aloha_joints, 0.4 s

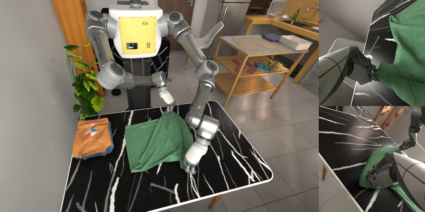R joints 75 7 -115 113 21 -82 125, 397 152 750, 0 0 -100, 94 34 0, 0, tips 20 56 132, 28 58 137, 6 42 130, -11 52 132. L joints 59 29 -61 58 72 -42 -25, 813 136 766, 14 10 -98, -55 84 1, 0, tips 17 -41 135, 26 -56 136, 7 -55 137, -11 -52 132. Torso joints 716. Base. Camera 1094 -113 1461, -71 20 -67, 23 97 4
[1.024, 0.499, -1.070, 1.020, 1.252, -0.730, -0.442, 0.00, 0.017, -0.041, 0.135, 0.026, -0.056, 0.136, 0.007, -0.055, 0.137, -0.011, -0.052, 0.132, 1.315, 0.122, -2.013, 1.976, 0.365, -1.429, 2.177, 0.00, 0.020, 0.056, 0.132, 0.028, 0.058, 0.137, 0.006, 0.042, 0.130, -0.011, 0.052, 0.132, 0.716, 0.000, 0.000, 0.000]

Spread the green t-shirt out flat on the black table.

[1.024, 0.498, -1.071, 1.019, 1.252, -0.730, -0.442, 0.00, 0.024, -0.088, 0.107, 0.018, -0.028, 0.121, 0.005, -0.039, 0.127, -0.011, -0.052, 0.131, 1.303, 0.117, -2.020, 1.998, 0.355, -1.459, 2.187, 0.00, 0.024, 0.090, 0.109, 0.018, 0.028, 0.122, 0.005, 0.039, 0.128, -0.011, 0.052, 0.132, 0.716, 0.000, 0.000, 0.000]
